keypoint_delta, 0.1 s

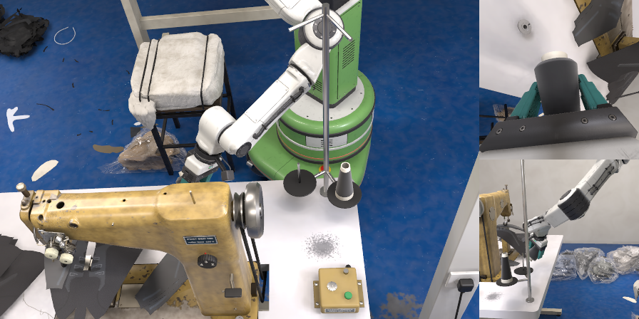R -280 1135 795, -46 85 -27, -50 -50 -71, 67. Camera 1230, -10 78 61, 99 13 0

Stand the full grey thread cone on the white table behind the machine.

R495504495474489507500499501
